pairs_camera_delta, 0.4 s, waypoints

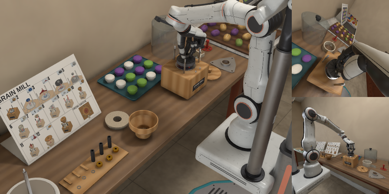R 192 -205 1964, -2 78 63, 62 -49 62, 17, tips 21 47 176, 35 85 178, 9 85 177, -14 57 90, -30 56 81. Base. Camera 1275, 1 -78 -63

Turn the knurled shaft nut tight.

position x=+0 y=-1 z=+1 rotation rx=-1.3 ry=+38.3 rz=+30.3 grip=-15 thumb thumb_x=+2 thumb_y=+19 thumb_z=-6 index index_x=-2 index_y=-11 index_z=-3 middle middle_x=-1 middle_y=-8 middle_z=-4 ring ring_x=+0 ring_y=+1 ring_z=-7 little little_x=+0 little_y=+2 little_z=-5 | base forward=+0 left=+0 turn_left=+0.0
